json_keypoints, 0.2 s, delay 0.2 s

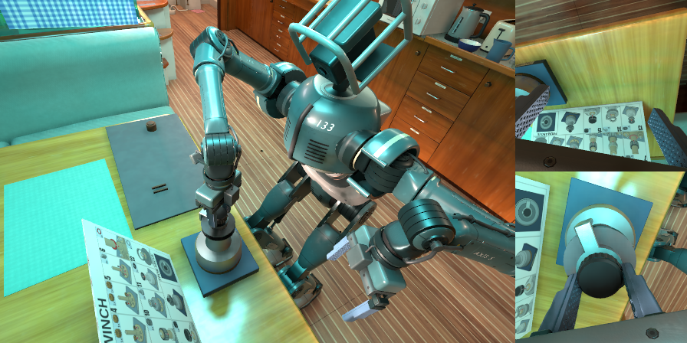R 426 62 209, 0 0 -100, -91 -41 0, 45. L 317 358 254, 29 -18 -94, 50 86 -1, 110. Base. Camera 630 449 772, -45 -57 -68, -83 55 9
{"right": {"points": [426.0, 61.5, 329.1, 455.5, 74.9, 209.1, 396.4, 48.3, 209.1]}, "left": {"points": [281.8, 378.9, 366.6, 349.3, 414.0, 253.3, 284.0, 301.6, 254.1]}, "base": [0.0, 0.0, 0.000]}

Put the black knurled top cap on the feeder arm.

{"right": {"points": [429.1, 60.5, 327.1, 456.4, 52.3, 207.3, 404.7, 70.5, 206.9]}, "left": {"points": [282.4, 378.8, 366.5, 349.7, 414.0, 253.1, 284.4, 301.6, 254.0]}, "base": [0.0, 0.1, 0.000]}
